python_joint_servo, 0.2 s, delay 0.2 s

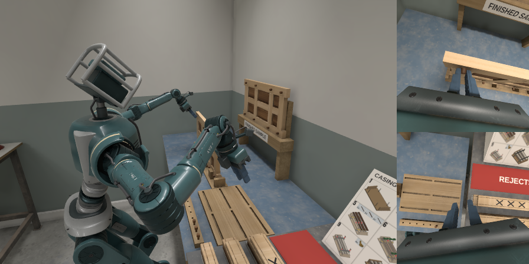R joints 138 87 -116 123 85 -91 30, 405 -401 296, 42 -11 -90, 5 -99 14, 22. L joints 81 57 -58 64 82 -72 -12, 642 452 281, 59 -16 -79, -26 -97 1, 12. Torso joints 334. Base. Camera -16 -929 692, 42 85 -33, 89 -45 -3
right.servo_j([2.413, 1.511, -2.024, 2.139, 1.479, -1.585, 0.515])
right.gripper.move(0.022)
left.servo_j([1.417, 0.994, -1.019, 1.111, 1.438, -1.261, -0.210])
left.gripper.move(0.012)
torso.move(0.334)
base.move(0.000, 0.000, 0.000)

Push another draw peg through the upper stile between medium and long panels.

left.servo_j([1.417, 1.010, -1.015, 1.131, 1.444, -1.274, -0.203])
left.gripper.move(0.027)
